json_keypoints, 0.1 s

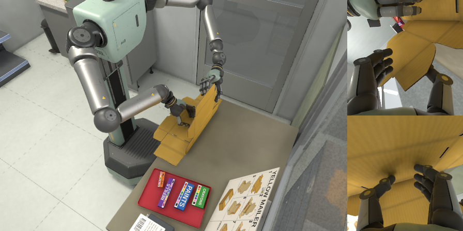R 494 -44 868, 58 22 -79, -5 97 23, 41, tips 0 -31 145, 23 27 146, 0 27 146, -23 27 146. L 555 58 995, 27 -94 -23, 65 35 -67, 58, tips 0 40 146, 23 -36 146, 0 -36 146, -23 -36 146. Base. Camera 887 -810 1934, -35 54 -77, 86 52 -3
{"right": {"points": [424.4, -69.9, 962.3, 494.9, -73.8, 860.6, 492.1, -14.3, 874.9], "thumb": [0.0, -31.5, 144.6], "index": [23.0, 27.5, 146.2], "middle": [0.0, 27.5, 146.4], "ring": [-23.0, 27.5, 146.4]}, "left": {"points": [522.7, 170.3, 1022.4, 580.0, 71.7, 968.4, 529.6, 44.3, 1020.7], "thumb": [0.0, 39.8, 145.6], "index": [23.0, -35.5, 146.1], "middle": [0.0, -35.5, 146.1], "ring": [-23.0, -35.5, 146.1]}, "base": [0.0, 0.0, 0.000]}

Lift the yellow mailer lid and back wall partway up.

{"right": {"points": [439.5, -66.1, 961.7, 494.3, -77.2, 850.1, 493.4, -10.0, 864.2], "thumb": [0.0, -39.1, 146.6], "index": [23.0, 27.8, 146.5], "middle": [0.0, 27.8, 146.5], "ring": [-23.0, 27.8, 146.5]}, "left": {"points": [549.6, 169.8, 1021.6, 597.7, 68.0, 972.1, 568.3, 48.5, 1013.3], "thumb": [0.0, 27.9, 142.9], "index": [23.0, -31.0, 145.7], "middle": [0.0, -31.0, 145.7], "ring": [-23.0, -31.0, 145.7]}}
